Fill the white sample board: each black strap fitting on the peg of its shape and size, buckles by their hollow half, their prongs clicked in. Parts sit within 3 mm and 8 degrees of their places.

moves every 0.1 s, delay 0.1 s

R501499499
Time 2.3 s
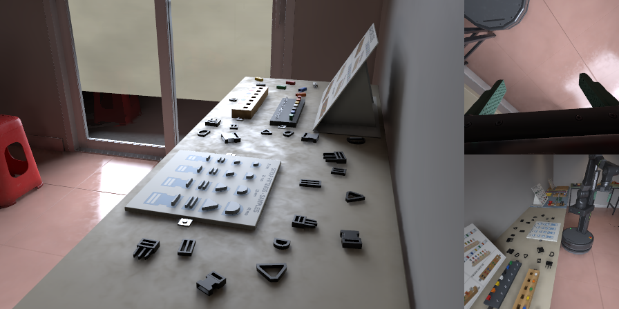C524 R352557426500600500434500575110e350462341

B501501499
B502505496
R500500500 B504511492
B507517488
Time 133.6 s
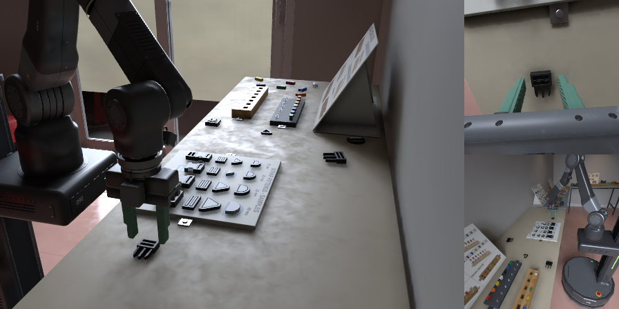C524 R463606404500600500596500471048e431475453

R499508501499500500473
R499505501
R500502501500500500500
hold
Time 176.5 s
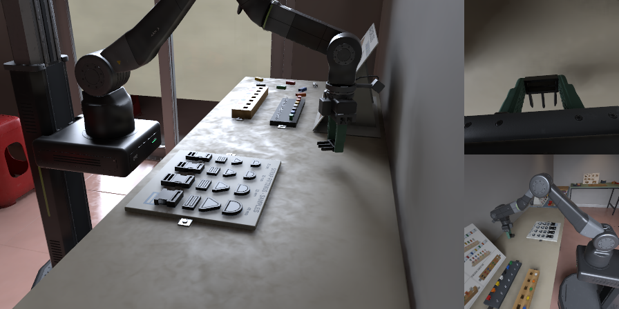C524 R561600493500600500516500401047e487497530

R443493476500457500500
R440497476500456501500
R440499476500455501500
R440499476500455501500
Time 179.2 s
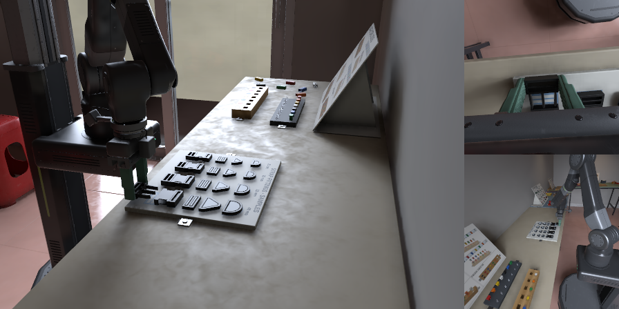C524 R449605446500600500526500596047e435475502

hold
hold
R500503501
R501506501
R503505500
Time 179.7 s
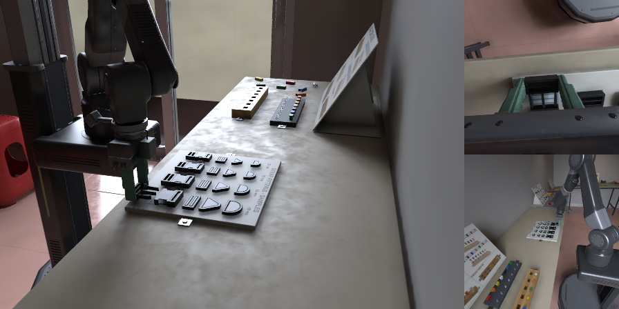C524 R450606446500600500526500596047e436475502

R505501499
R507500499
R509500499
R512500497
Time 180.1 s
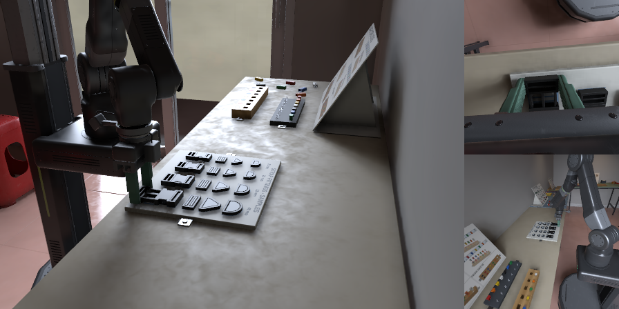C524 R452607445500600500526500597047e437476501

R513500496
R512500497
R510499498
R506500499
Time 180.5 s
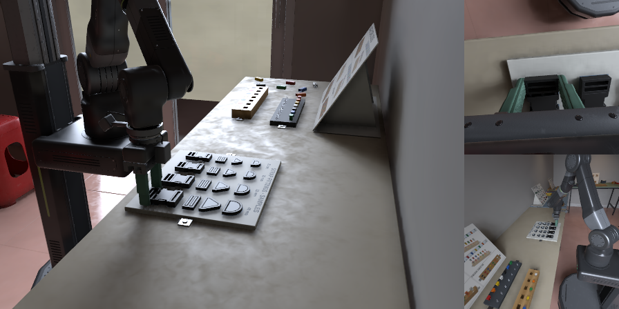C524 R457607444500600500526500597047e440477500

hold
R498499501
R495499502
R495499503
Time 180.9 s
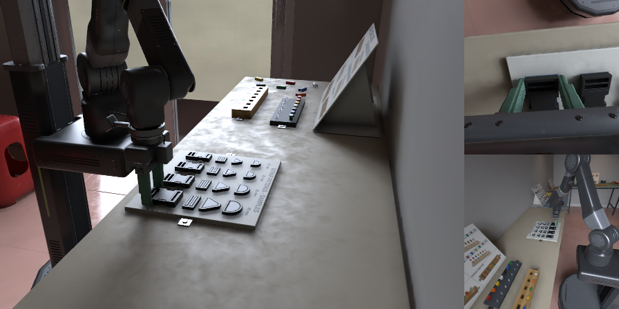C524 R458607443500600500526500597047e440478500

hold
hold
R498500502501500501512
R500500501
hold
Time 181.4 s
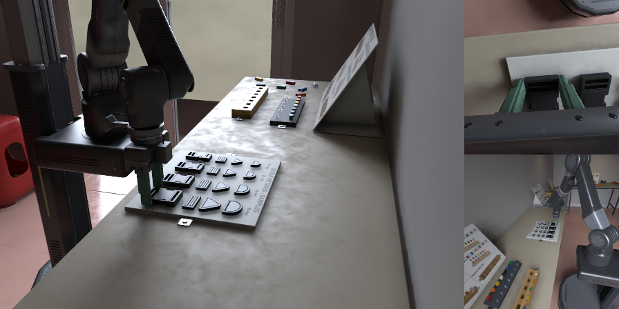C524 R458607443501600500526500597047e440477500

R500500501
hold
hold
hold
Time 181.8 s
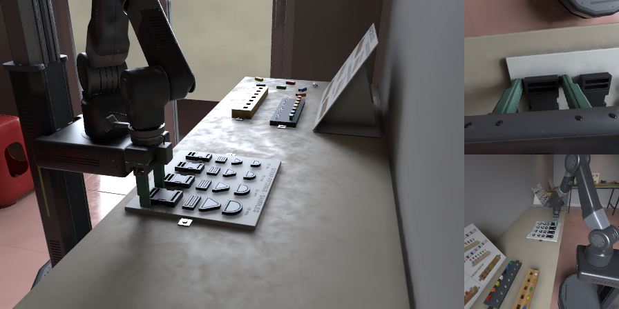C524 R458608443500600501526500597059e440478500

hold
R500491501
R500481501499500500540
R500466503499500500540
R500455507500500500540
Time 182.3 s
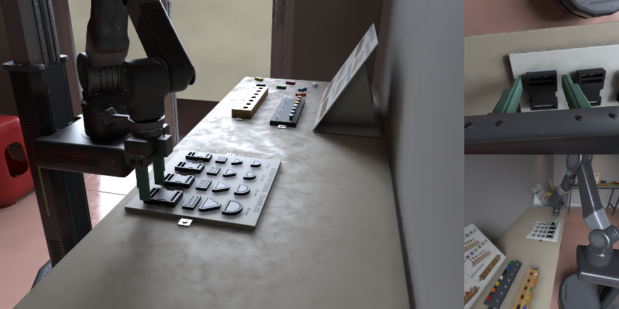C524 R458602444500600500526500596059e439476502

R501451512500500500540
R502453516500500500540
R503458520500500500537
R503463523
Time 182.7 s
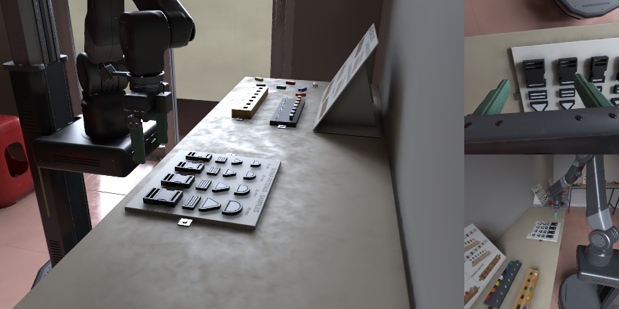C524 R459581449500600499526501596099e432467516

R503470522
R502477518
R502485513
R501491508
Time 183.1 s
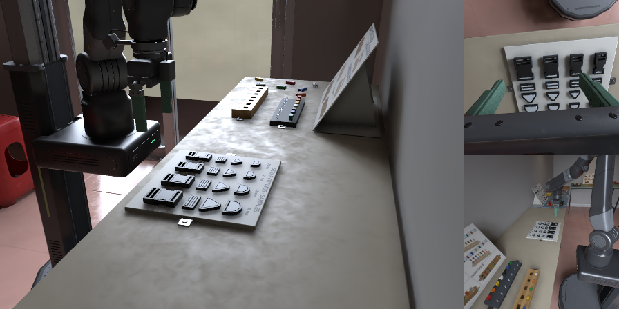C524 R460569457500600499526501596110e425463528

R500496504
hold
hold
hold
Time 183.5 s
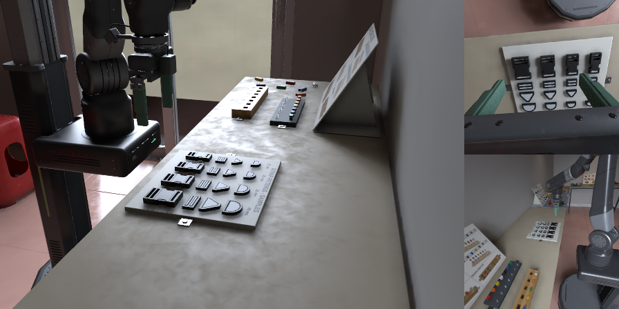C524 R460568459500600500526500596110e424462530

hold
hold
hold
hold
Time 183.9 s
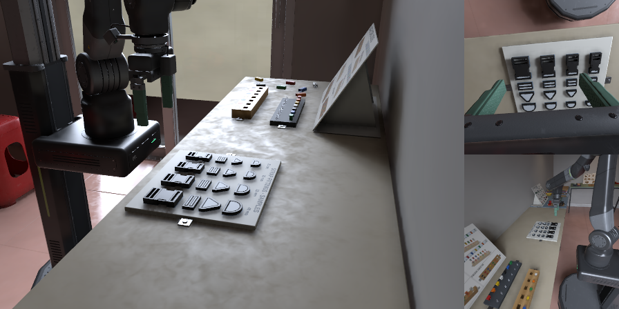C524 R460568459500600500526500596110e424462530

hold
hold
hold
hold
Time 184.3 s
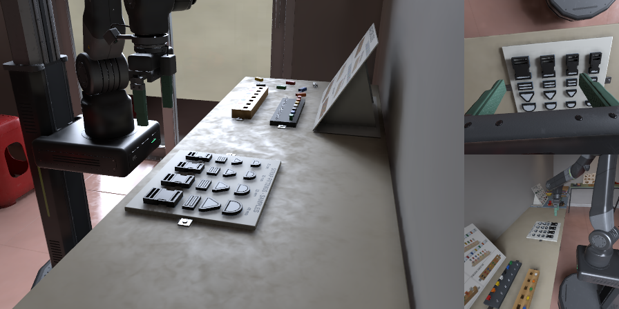C524 R460568459500600500526500596110e424462530

done
